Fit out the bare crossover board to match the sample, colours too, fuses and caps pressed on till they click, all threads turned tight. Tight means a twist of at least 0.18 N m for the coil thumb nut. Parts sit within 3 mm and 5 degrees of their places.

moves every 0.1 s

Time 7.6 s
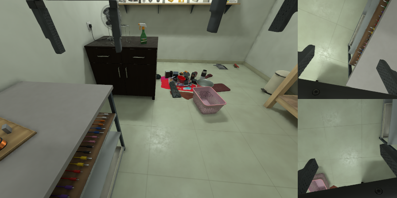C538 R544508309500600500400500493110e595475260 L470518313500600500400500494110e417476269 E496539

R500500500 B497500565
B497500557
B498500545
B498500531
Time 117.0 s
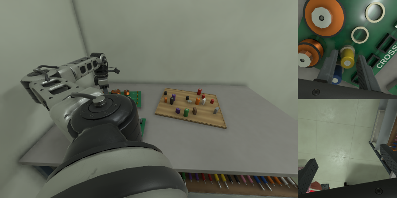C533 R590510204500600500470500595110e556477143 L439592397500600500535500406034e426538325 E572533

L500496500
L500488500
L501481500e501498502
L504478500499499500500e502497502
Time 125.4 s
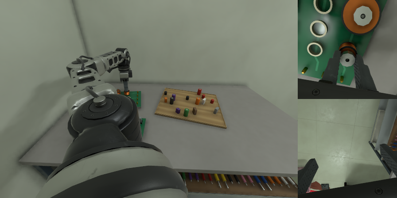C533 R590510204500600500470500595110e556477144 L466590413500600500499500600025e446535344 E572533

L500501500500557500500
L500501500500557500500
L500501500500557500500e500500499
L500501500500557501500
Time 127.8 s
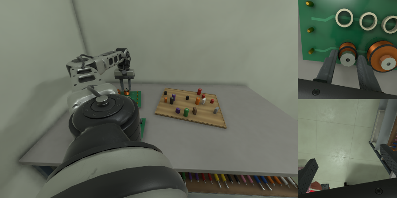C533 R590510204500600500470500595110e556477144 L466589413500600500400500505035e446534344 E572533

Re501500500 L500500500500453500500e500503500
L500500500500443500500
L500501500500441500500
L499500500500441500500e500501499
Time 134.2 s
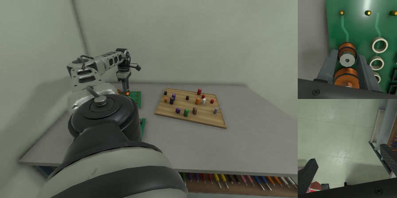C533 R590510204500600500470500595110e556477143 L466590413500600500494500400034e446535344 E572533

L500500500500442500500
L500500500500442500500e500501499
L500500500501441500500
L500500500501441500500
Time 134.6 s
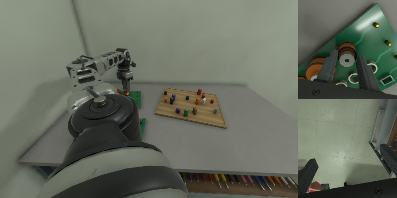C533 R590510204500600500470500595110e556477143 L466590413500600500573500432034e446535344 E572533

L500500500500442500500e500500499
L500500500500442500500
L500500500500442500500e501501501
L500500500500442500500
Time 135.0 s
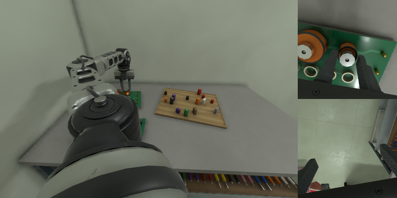C533 R590510204500600500470500595110e556477143 L466590413500600500599500512034e446535344 E572533

L500500500500441500500e501502500
L500500500500441500500
L500500500500442500500
L500500500500442500500e500501499
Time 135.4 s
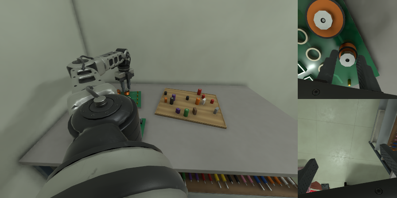C533 R590510204500600500470500595110e556477143 L466590413500600500554500584034e446535344 E572533

L500500500500442500500
L500500500500441500500
L500500500500441500500e501503500
L501500500500442500500
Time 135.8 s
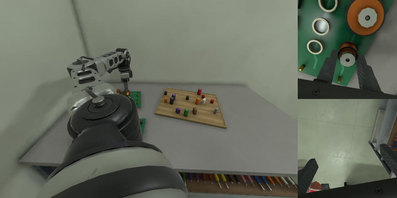C533 R590510204500600500470500595110e556477143 L466590413500600500469500595034e446536344 E572533

L500500500500442500500
L500500500500446500466
L500500500500466500500
L500500500500488500500
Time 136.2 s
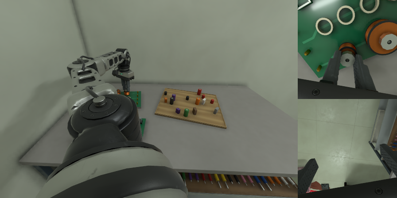C533 R590510204500600500470500595110e556477143 L466590413500600500419500559023e447536344 E572533

hold
hold
hold
L500500500500524500500e500503499
L500500500500549500500
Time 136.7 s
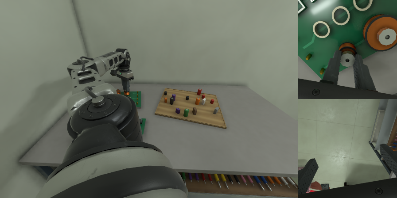C533 R590511204500600500470500595110e556477143 L466590413500600500436500577023e447536344 E572533

L500500500500558500500
L500500500500558500500e500500500
L500500500500558500500
L500500500500558500500
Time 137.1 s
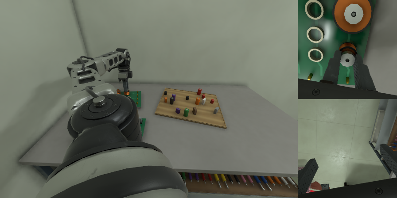C533 R590510204500600500470500595110e556477143 L466590413500600500517500598023e446536344 E572533

L500500500500558500500e500502499
L500500500500559500500
L500500500500559500500
L500500500500558500500
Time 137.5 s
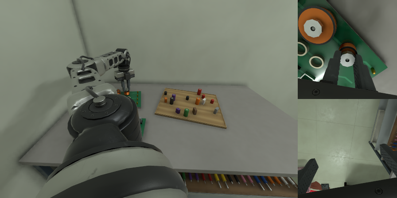C533 R590510204500600500470500595110e556477143 L466590413500600500587500549023e446536344 E572533

L500500500500558500500e500500500
L500500500500559500500
L500500500500559500500
L500500500500558500500e500500499
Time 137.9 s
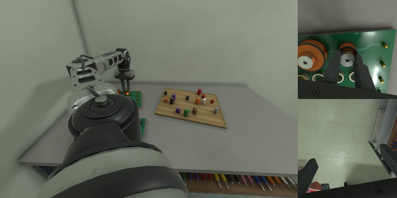C533 R590510204500600500470500595110e556477143 L466590413500600500593500464023e446535344 E572533

L500500500500558500500
L500500500500558500500e500502499
L500500500500558500500
L500500500500559500500
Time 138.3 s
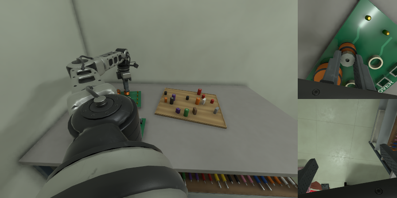C533 R590510204500600500470500595110e556477143 L466590413500600500532500405023e446535344 E572533

L500500500500559500500e501502500
L501500500500558500500
L501500500500558500500
L500500500500559500500
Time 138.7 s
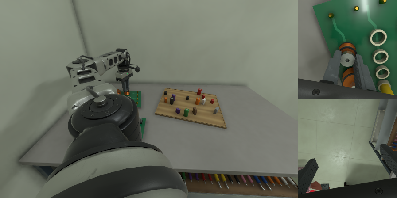C533 R590510204500600500470500595110e556477143 L466590413500600500448500415023e446535344 E572533

L500500500500559500500e500500499
L500500500500558500500
L500500500500558500500
L500500500500555500500e501500500
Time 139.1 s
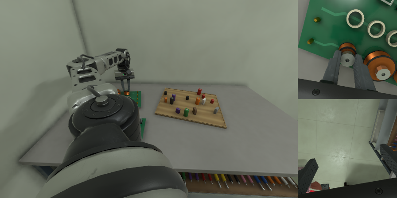C533 R590510204500600500470500595110e556477143 L466590413500600500401500486023e446535344 E572533

L500500500500534500500
L500500500500512500500
hold
hold
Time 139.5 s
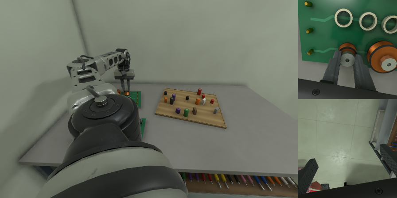C533 R590510204500600500470500595110e556477143 L466590413500600500400500506023e446535344 E572533

L500500500500500500511
hold
hold
hold
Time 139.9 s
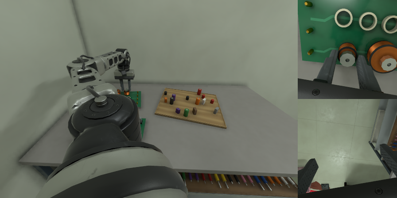C533 R590510204500600500470500595110e556477143 L466590413500600500400500506034e446535344 E572533

L500500500500496500500
L500500500500476500500
L500500500500455500500e500502499
L500500500500446500500
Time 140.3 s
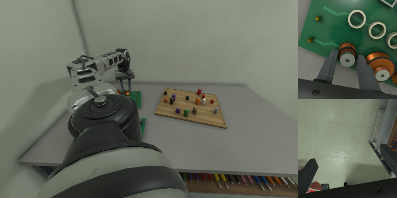C533 R590510204500600500470500595110e556477143 L466590413500600500408500462034e446535344 E572533

L500500500500444500500
L500500500500444500500e500502499
L500500500500444500500
L500500500500444500500
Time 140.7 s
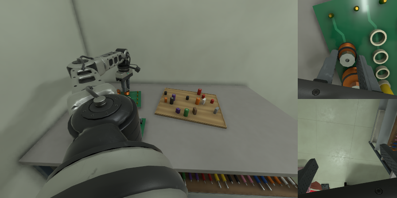C533 R590510204500600500470500595110e556477143 L466590413500600500467500405034e446536344 E572533

L500500500500444500500
L501500500500444500500e501502500
L500500500500444500500
L500500500500444500500
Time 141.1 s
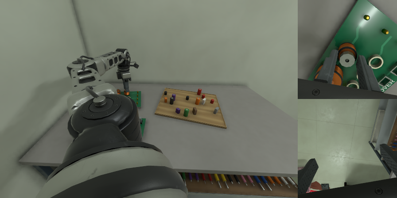C533 R590510204500600500470500595110e556477143 L466590413500600500549499413034e446536344 E572533

L500500500500444500500
L501500500500444500500e501503500
L500500500500444500500
L500500500500444500500
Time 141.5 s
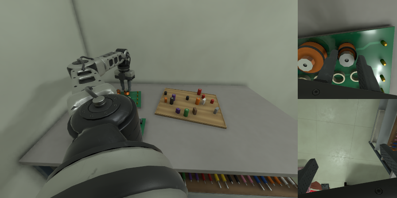C533 R590510204500600500470500595110e556477143 L466590413501600500598499479034e446536344 E572533

L499500500500444501500
L500500500500444500500e500501500
L500500500500444500500
L500500500500444500500
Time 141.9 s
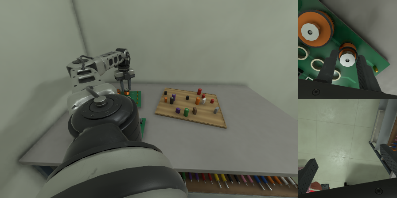C533 R590510204500600500470500595110e556477143 L466590413500600500581500559034e446535344 E572533

L501500500500444500500e501502500
L500500500500444500500
L500500500500444500500
L500500500500444500500
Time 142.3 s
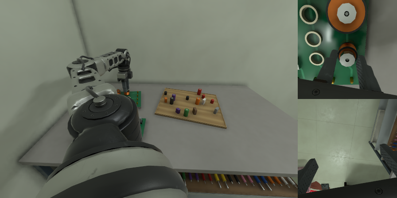C533 R590510204500600500470500595110e556477143 L466590413500600500509500600034e446536344 E572533

L500500500500444500500e500502499
L500500500500444500500
L500500500500448500500
L500500500500467500500
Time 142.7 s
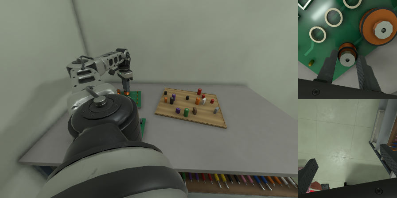C533 R590510204500600500470500595110e556477143 L466590413500600500437500577034e446536344 E572533

L500500500500488500466
hold
hold
hold
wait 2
